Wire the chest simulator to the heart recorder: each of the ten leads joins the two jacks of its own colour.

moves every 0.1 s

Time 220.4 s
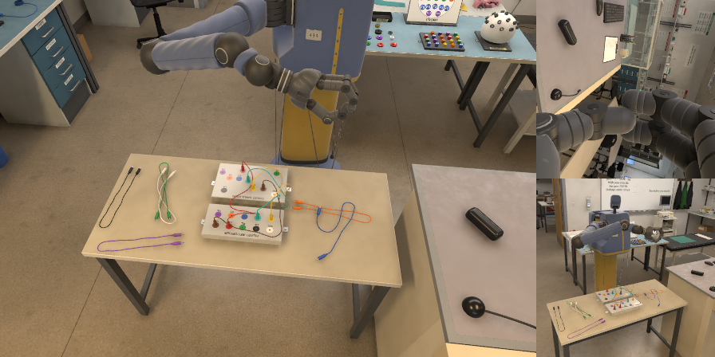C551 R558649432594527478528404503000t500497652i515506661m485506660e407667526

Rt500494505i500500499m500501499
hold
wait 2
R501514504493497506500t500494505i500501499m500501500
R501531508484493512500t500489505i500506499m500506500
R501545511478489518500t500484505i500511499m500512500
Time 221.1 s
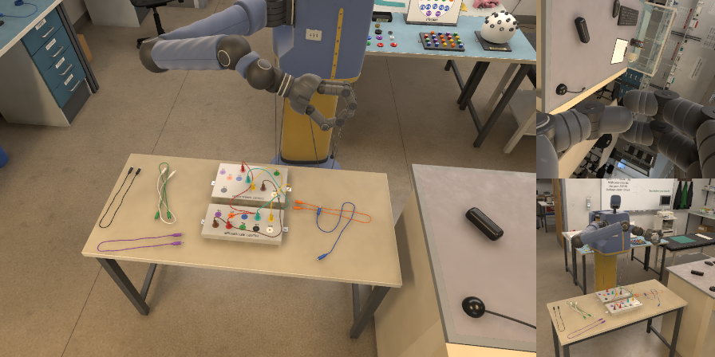C551 R558655433592532479536408515000t500495654i515507660m485507660e406666527

R501555512474486522500t500484505i500512500m500513501e498484502
R501560513472483523500t500492502e500482501
R501563514472481524500
R501563514473478524500m500501499
R501563514474476523500m500499499
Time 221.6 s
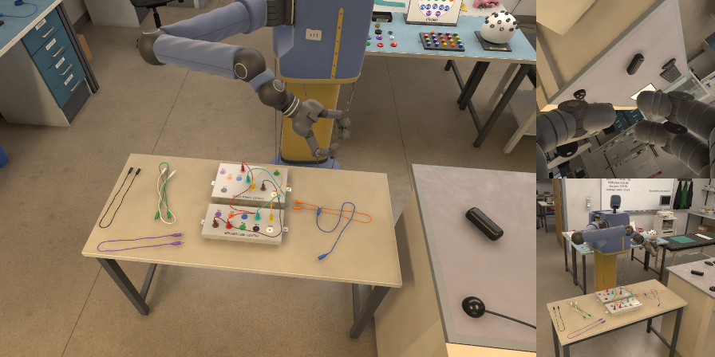C551 R557692440579560485550452572018t500479659i515519660m485519660e408658526

R501564514476474523500e513486489
R501564514477473523500e519482486
R501562513479471522500e520485484
R502562514481469521500e524489481
R501564514483468520500e528491479
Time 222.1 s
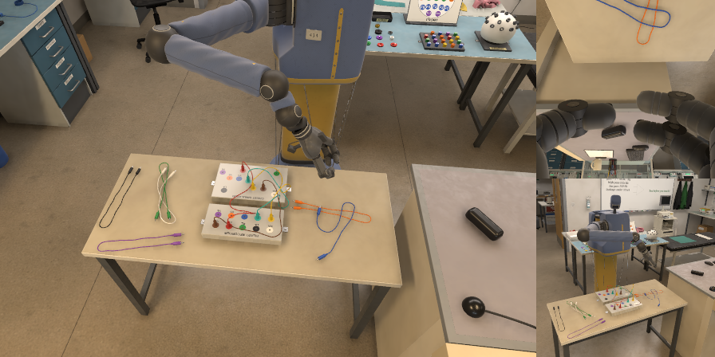C551 R556727447558581493511500599017t500479659i515519660m485519660e417652519

R501563514484466519500e533492477
R501564514486465519500e537494475
R502564514488464518500e540496474
R502564514490463517500e545498473
R502564513492462516500e548500473
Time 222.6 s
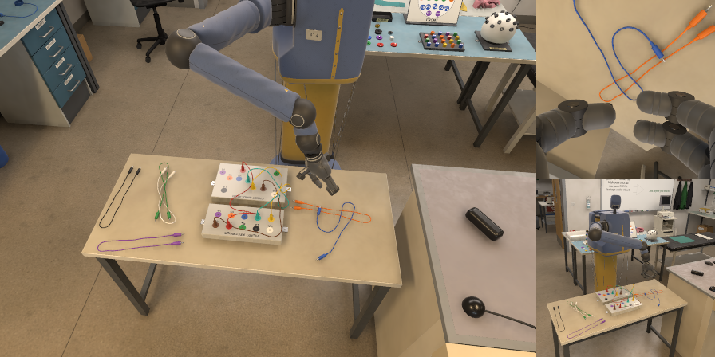C551 R556759453534594502452516586017t500479659i515519660m485519660e436649506

R501564513494462515500e552504473
R501564513496462514500e555507474
R502562513498464513500
R502559512500468511500
R501549508501479507500
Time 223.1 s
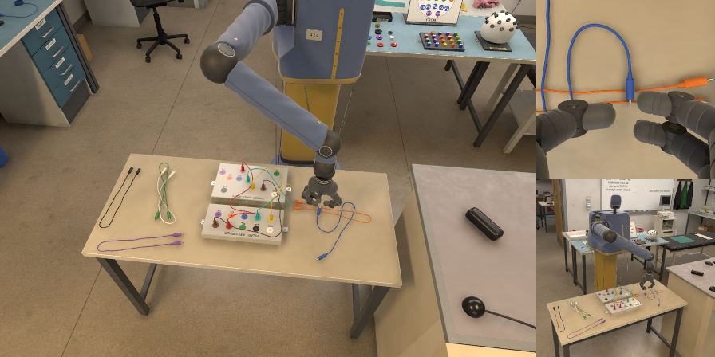C551 R555793460507599511407503536017t500479659i515519660m485519660e464653493

R500536504500491503500
R500519502499498501500
R500506502
hold
hold
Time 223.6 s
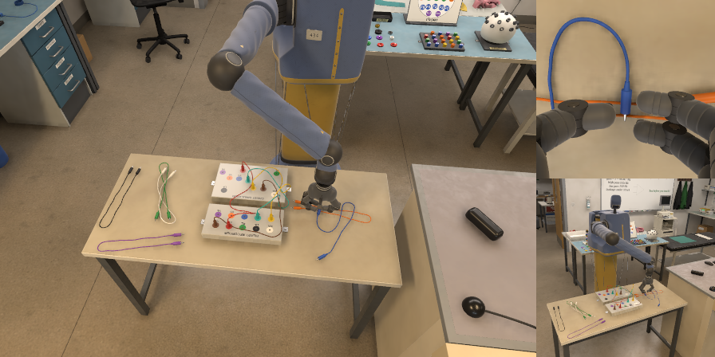C551 R555803461504599512404500528017t500479659i515519660m485519660e469659491

hold
hold
R500498500
R499498500
hold
hold
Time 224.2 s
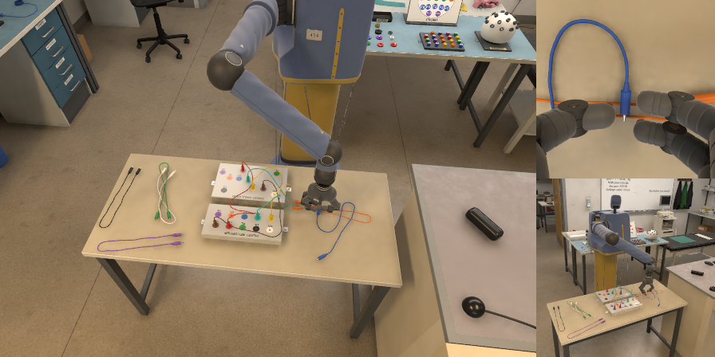C551 R555803460504599512404500529017t500479659i515519660m485519660e469659491

hold
R497499490500499500500
R494501481
R496508485
R499516495
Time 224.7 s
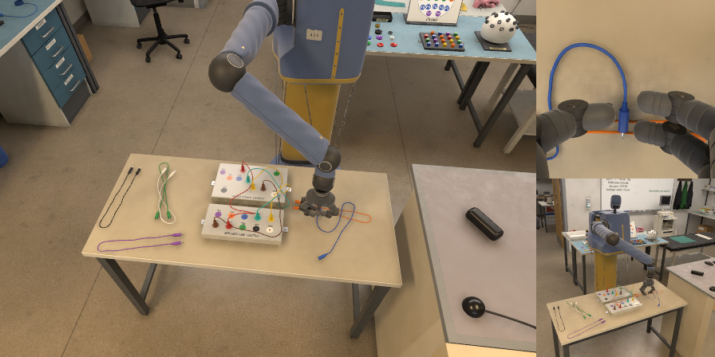C551 R553806455504599512404500528017t500479659i515519660m485519660e470660491

R500517500e506512498
R501514503
R503509508
R505504512
R505501515
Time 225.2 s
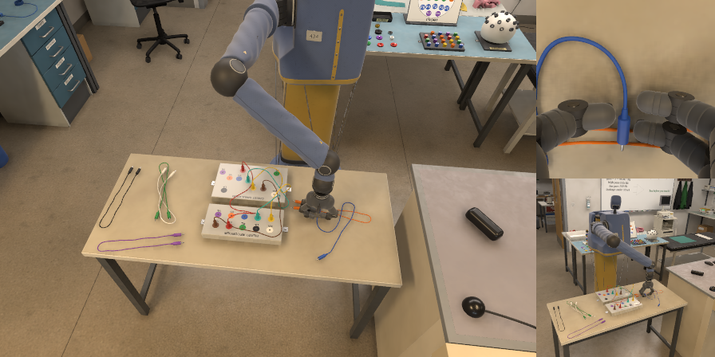C551 R554812457504599512404500528017t500479659i515519660m485519660e471664491

R505499515
R505498515
R504499513
R501499502
R498498491
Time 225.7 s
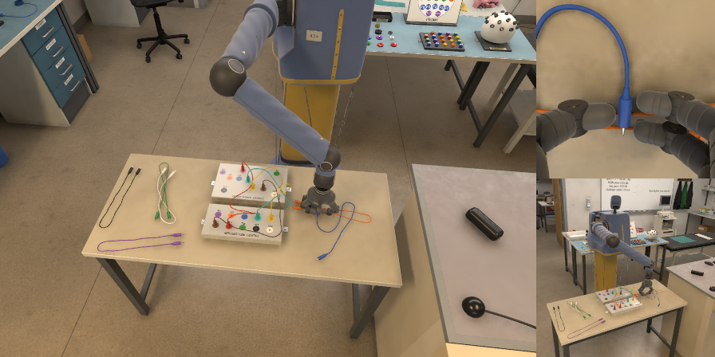C551 R555812462504599512404500528017t500479659i515519660m485519660e470664491

R498499491
R499502497
hold
hold
hold
R501500500
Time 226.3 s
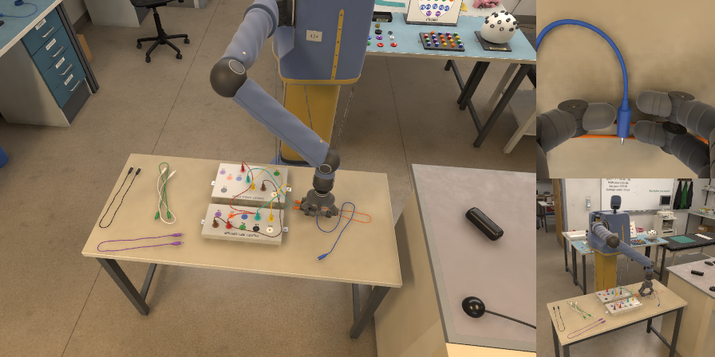C551 R554812460504599512404500528017t500479659i515519660m485519660e471665491

R501501500
hold
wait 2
R501500501
R501501501
hold
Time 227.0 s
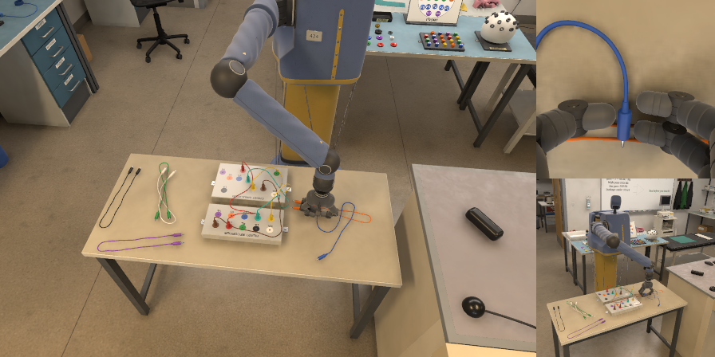C551 R554813460504599512404500528017t500479659i515519659m485519660e471666491

hold
Ri500500501
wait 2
R501500503
R502500504
R502500504i500501502
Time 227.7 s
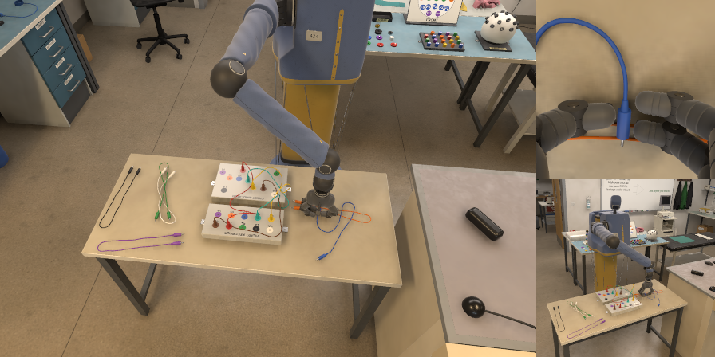C551 R555813460504599512404500528017t500479659i515518659m485518660e471666491

hold
hold
Rt500501500i500501502
Rt500505500i500496501m500495500
Rt500505500
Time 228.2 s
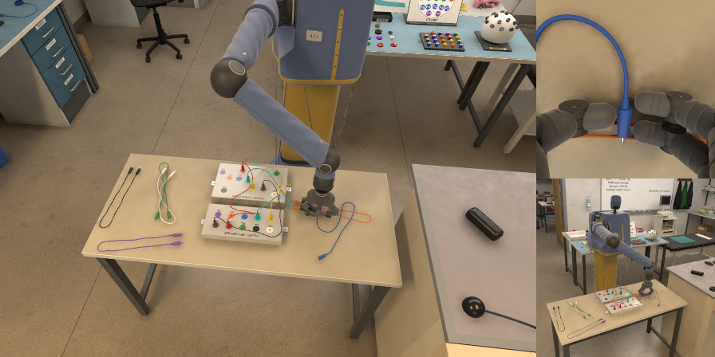C551 R555813461504599512404500528014t500481659i515517660m485518660e471666491

Rt500505500i500496500m500495500
Rt500504500i500496501m500495500
Rt500499500i500496501m500501500
Rt500504497i500496499m500495498
Rt500514490i500490494m500487493
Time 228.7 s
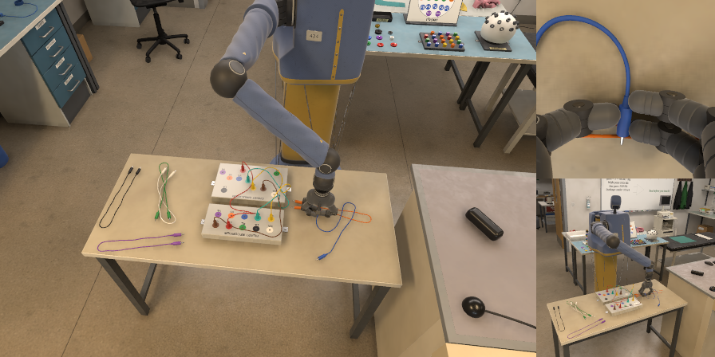C551 R555813461504599512404500528007t500483659i515512660m485514660e471666491

Rt500523485i500484490m500481489
Rt500523484i500483489m500480488
Rt500521486
Rt500521485i500483490
hold
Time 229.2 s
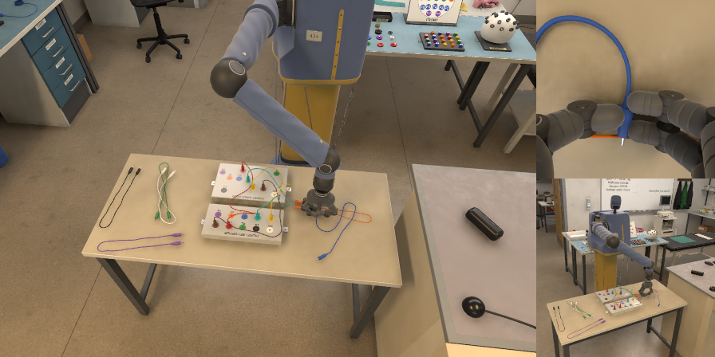C551 R555813461504599512404500528002t500487657i515510658m485513660e471666491

R501499501i500482490
R501497501
R501493500
R501488500
R500482501t500522484i500482489m500480488
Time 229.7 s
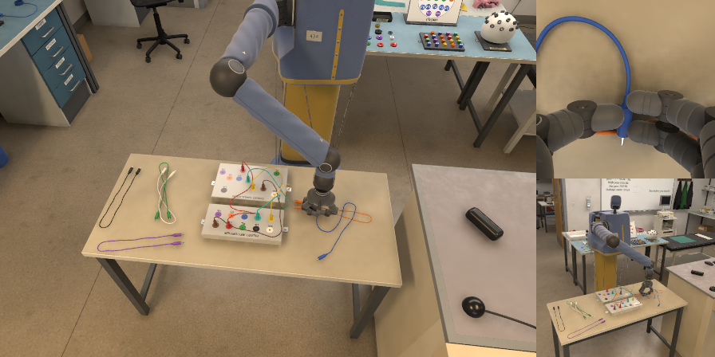C551 R555811461504599512404500528002t500487658i515510659m485512659e470664491

R500477502
R501481501
R501490501
R501497501
hold
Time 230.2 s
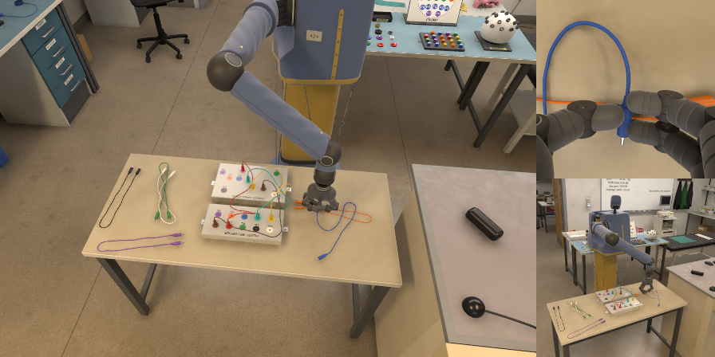C551 R555804461504599512404500528002t500487658i515510659m485512660e469660492

hold
R500489501e502492500
R499472502
R491457506
R478451513500501500500
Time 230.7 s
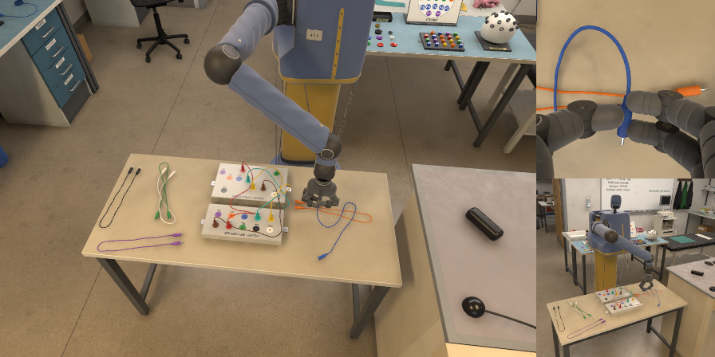C551 R554797461504599511404501528002t500487658i515510659m485512659e466652493

R468454516502511498500
R465463517505525495500e439491526
R466472516508536493500e436498530
R469479515511541493500e436508532
R472484514513543493500e439520533
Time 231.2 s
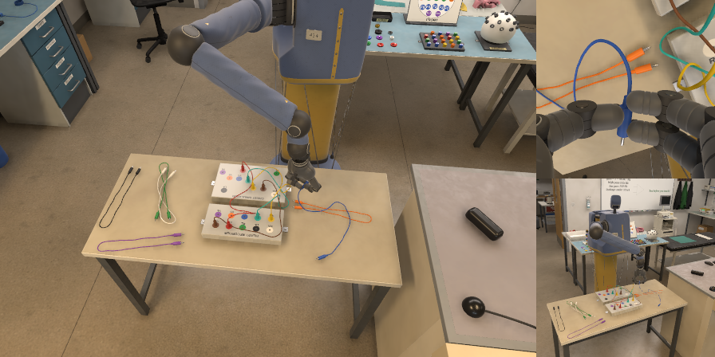C551 R536777470519597515427503568002t500487658i515510659m485512659e435646507

R472489514515543493500e440525536
R472492514517543493500e444528538
R472496514520542494500e448530538
R472498514522541494500e453530539
R472500513523539495500e459529538
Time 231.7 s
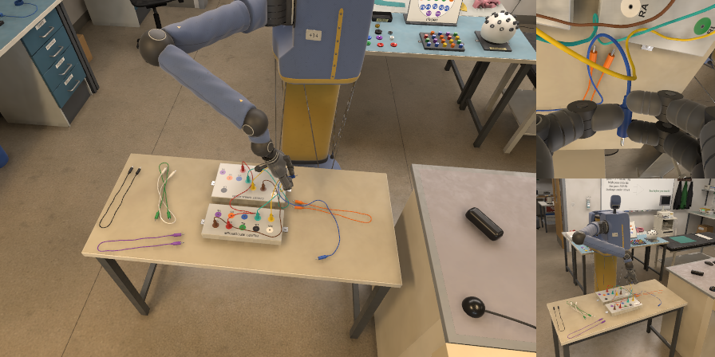C551 R522773477543588521495479598002t500487658i515510659m485512659e406660527

R472500514525538495500e462527539
R473500514528537495500
R473501514529535496500
R472501514531534496500
R472501514533532497500
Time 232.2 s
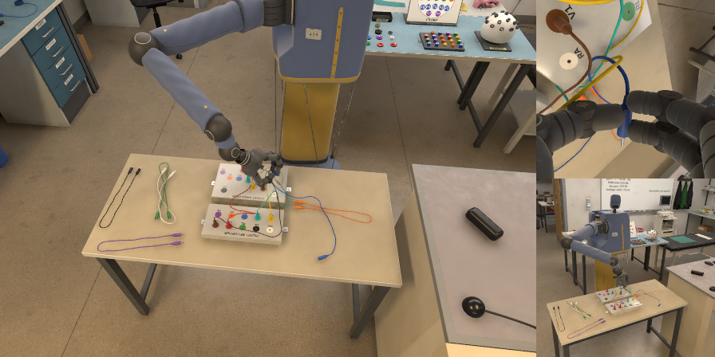C551 R507773483565572525549436559002t500487658i515510659m485512659e389673547

R473501514535530497500
R474500514536529497500
R473500514537527497500e485516528
R472501514538525498500e488513525
R473501514540522498500
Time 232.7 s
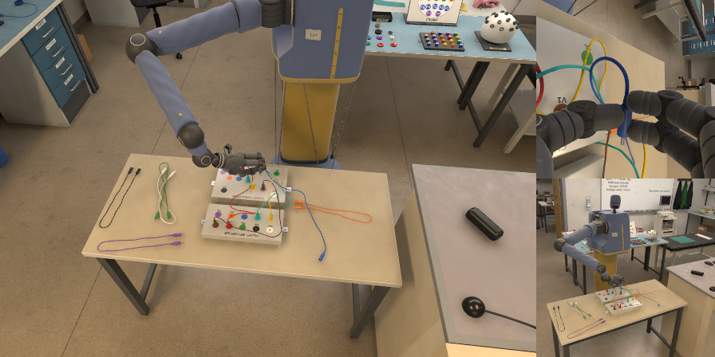C551 R492773491581551528557421479002t500487658i515510659m485512659e380682563

R474501514541520498500
R474501514542518498500
R474502514543516499500
R474506515544514499500
R475514515541511498500e501516500
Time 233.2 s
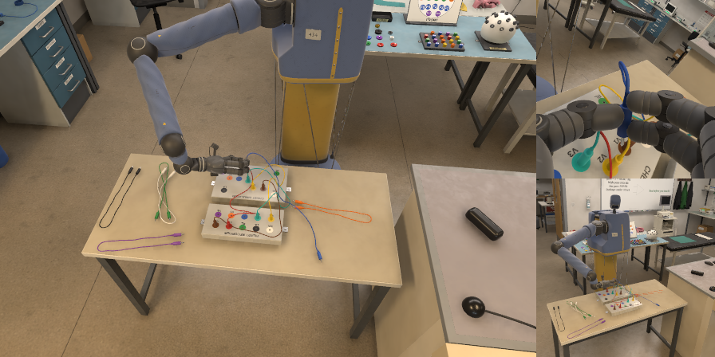C551 R478774497592526530538464415002t500487658i515510659m485512659e377691573

R474528515535508498500
R479536512524504499500
R491537507512501500500
R500527503
R503514502
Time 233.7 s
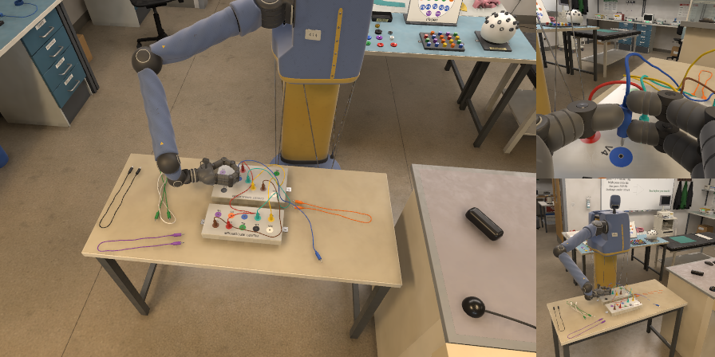C551 R469791502594513530531498405002t500487658i515510659m485512659e380699568

hold
hold
hold
hold
hold
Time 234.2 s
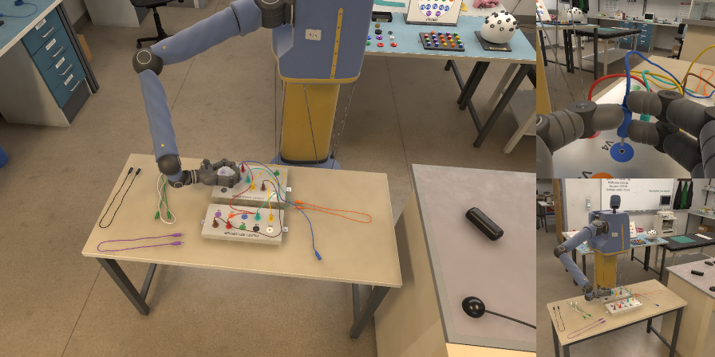C551 R469792502594514530531498405002t500487658i515510659m485512659e381699567

R502499501
hold
R502498501
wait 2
R503504502
R504509503499500500500
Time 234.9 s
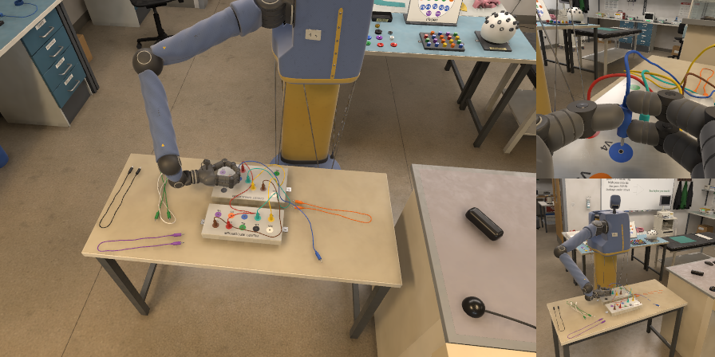C551 R470792502594514530531498405002t500487658i515510659m485512659e381700567

R505509502
R505505501
R505504502
R504503503
R502503502
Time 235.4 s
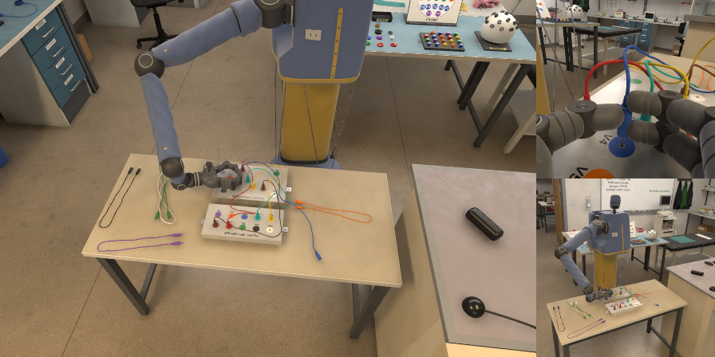C551 R472796502594514530531497405002t500487658i515510659m485512659e382702567

R501503501
R501503501
hold
hold
R498501500
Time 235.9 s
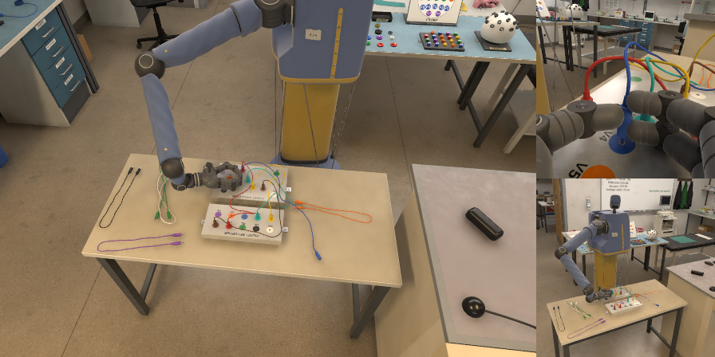C551 R471797502594514530531497405002t500487658i515510659m485512659e382703566

R496501500
R494502499
R494503499
R495504499t500524483i500482489m500479488
R497505500
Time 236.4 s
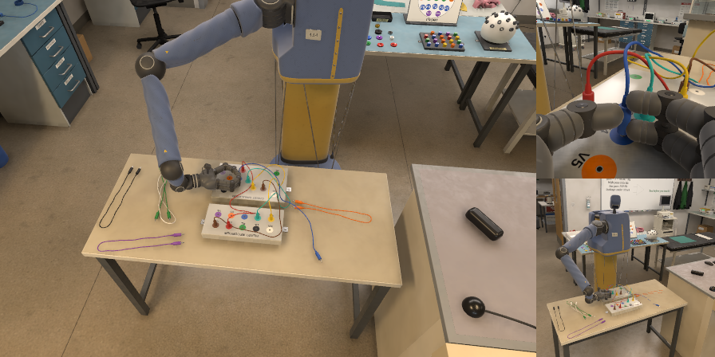C551 R470798502594513530531497405002t500486659i515510659m485511661e383703564

R498506500
R499506500t500525481i500480488m500478485
R499505501
hold
hold
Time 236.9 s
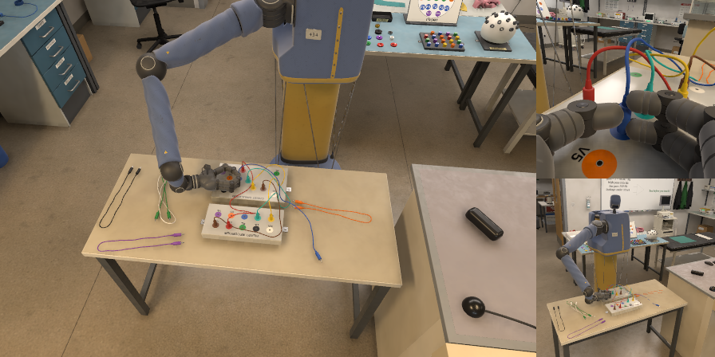C551 R469799501594513530531496405002t500486660i515510660m485511662e384703563

R500502501t500523483i500482489m500480487
R501499501t500512490i500493494m500491492
R501498501t500498498i500504499m500503497
Rt500494499i500509500m500507498
R501498501t500493500i500510501m500508499
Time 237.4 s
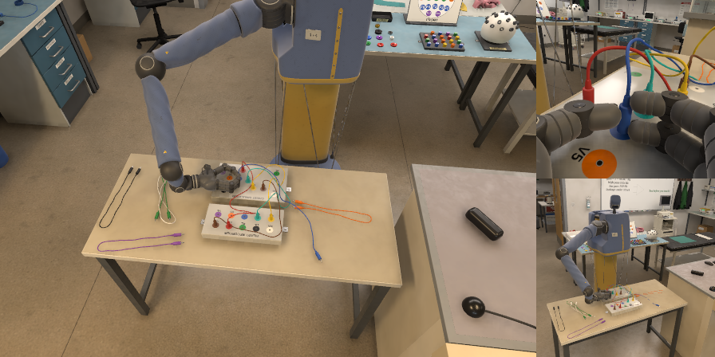C551 R469799501594514530531497405010t500483658i515515659m485515659e383703564

Rt500494500i500507501m500508500
R499497500t500498500i500502501m500506501
R495495499
R492490498i500499500m500501501
R492483499m500498500
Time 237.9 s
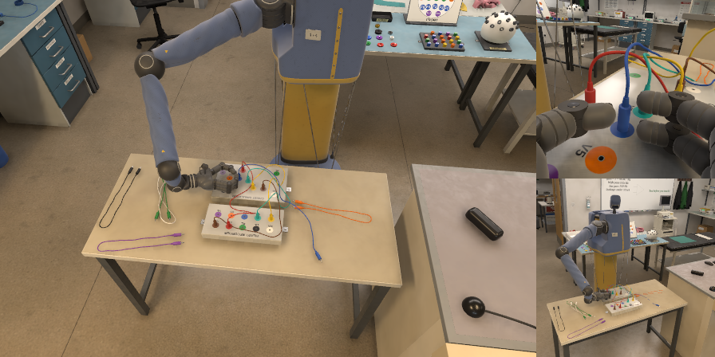C551 R467798501594514530531497405019t500479659i515519660m485522660e383701563

R496471499
R502460497499500500500
R515456486494500503500m500499500e492483509
R528460474486498506500
R539471463477496510500
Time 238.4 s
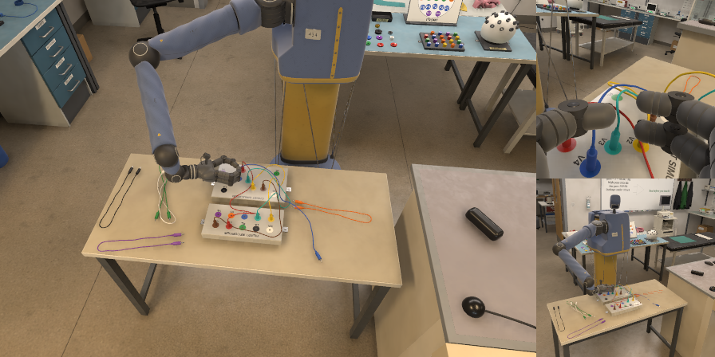C551 R473778492593524529533485407017t500479659i515519660m485519660e379693568

R544484457471494513500
R546492455468492515500
R546494454467490516500
R546495455468487517500e523480456
R546495456469485517500e528477453
